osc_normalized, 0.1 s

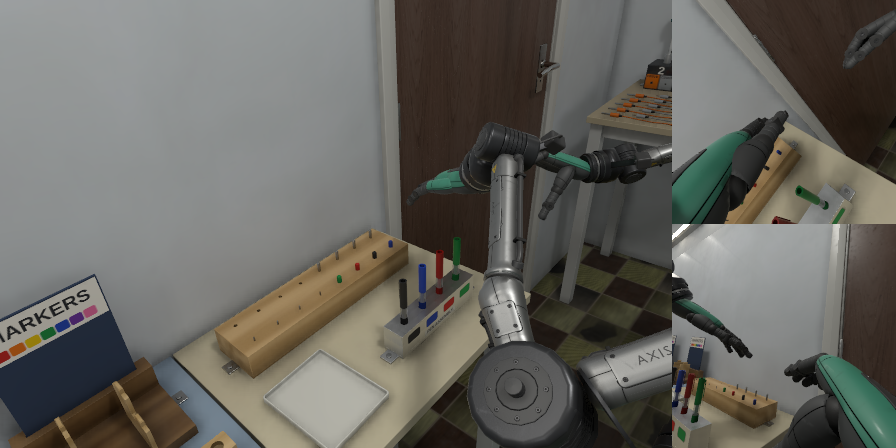R 489 -127 141, 31 79 -53, 69 19 70, 96, tips 15 -12 123, 21 106 124, 4 106 125, -13 107 122, -28 104 102. L 500 87 168, 8 -4 -100, -92 38 -9, 29, tips 60 -102 74, 26 -141 100, 4 -152 104, -18 -138 104, -42 -113 94. Base. Camera 114 709 610, 64 -57 -51, -70 -70 -10

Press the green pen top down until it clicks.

[0.000, 0.000, 0.000, 0.000, 0.000, 0.000, -1.00, 0.000, 0.000, 0.000, 0.000, 0.000, 0.000, 0.000, 0.000, 0.000, 0.000, 0.000, 0.000, 0.000, 0.000, 0.000, 0.000, 0.000, 0.000, 0.000, 0.000, 0.000, 0.56, -0.011, 0.041, 0.029, -0.028, 0.114, 0.074, -0.003, 0.126, 0.061, 0.002, 0.062, 0.031, 0.003, 0.010, 0.007, 0.000, 0.000, 0.000]
